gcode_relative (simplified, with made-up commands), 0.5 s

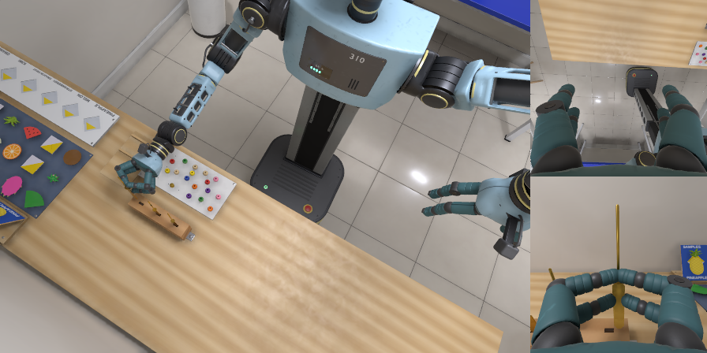R 593 -381 152, 100 -5 0, -5 -100 1, 0, tips 19 -5 108, 19 5 108, -19 11 109, -19 -11 109. L 404 341 528, 0 0 -100, 0 -100 0, 112, tips 19 66 131, 19 -66 131, -19 -66 131, -19 66 131. Base. Camera 716 68 1078, -36 -12 -93, -47 88 6

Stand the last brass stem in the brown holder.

T1 G91 G1 X4.2 Y14.2 Z-9.4 A0.1 B0.7 C0.5 S0.0
